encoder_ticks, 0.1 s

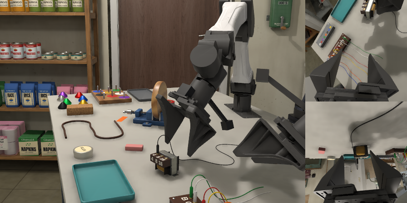R joints 58 40 75 29 112 19, 393 133 47, 61 27 -75, -48 87 -9, 75. L joints -34 -34 150 35 58 94, 309 316 97, 63 -21 -75, -71 -55 -44, 75. Camera 565 859 335, -14 -96 -24, -99 15 0
2704,2498,2899,2381,3322,2269,75,1660,1665,3759,2448,2713,3120,75

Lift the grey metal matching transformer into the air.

2697,2524,2874,2357,3306,2292,72,1660,1665,3759,2448,2713,3120,75
